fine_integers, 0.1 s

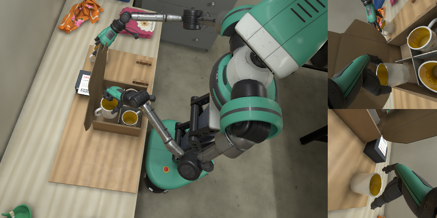R 621 -303 128, 48 -14 -87, 30 95 1, 96, tips 15 -13 123, 24 106 124, 7 106 125, -10 40 66, -21 39 59. L 499 63 207, 42 27 -87, -52 85 1, 71, tips 16 -4 124, 24 -91 125, 6 -90 125, -10 -43 56, -22 -41 51. Base. Camera 394 569 1242, -12 -45 -88, -98 -11 19
62146,-30251,12822,4033,25941,-987,9600,1524,-1258,12290,2364,10590,12420,654,10609,12492,-975,4029,6601,-2096,3882,5929,49896,6332,20660,-7072,25409,2063,7118,1578,-446,12441,2396,-9133,12520,635,-8994,12516,-1040,-4256,5585,-2194,-4119,5095,0,0,0

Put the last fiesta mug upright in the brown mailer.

62120,-30218,12854,4031,25939,-990,9600,1533,-1238,12228,2352,10632,12400,649,10626,12490,-978,4027,6605,-2066,3887,5938,49902,6303,16818,-7062,25402,2054,5647,1855,-5304,11233,2149,-6431,12321,608,-6587,12020,-1062,-4278,5568,-2133,-4078,5123,3,-11,1
